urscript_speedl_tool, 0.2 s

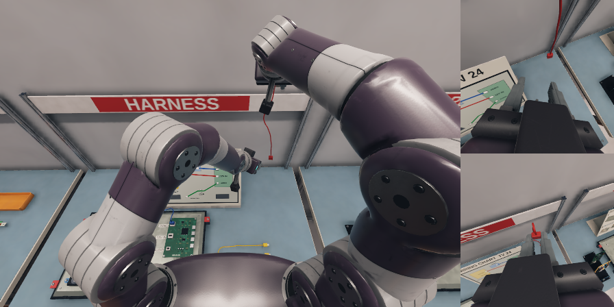R 132 271 491, 26 68 69, 96 -14 -22, 17. L 85 578 453, 37 74 56, 83 0 -55, 50. Base. Camera 899, 0 76 65, 100 0 0

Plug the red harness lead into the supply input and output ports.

speedl(in_tool([0.000, 0.000, 0.000, 0.00, 0.00, 0.00]), a=5) # right
rq_move(255) # right
speedl(in_tool([0.000, 0.000, 0.000, 0.00, 0.00, 0.00]), a=5) # left
rq_move(120) # left
set_base([0.000, 0.000, 0.00])
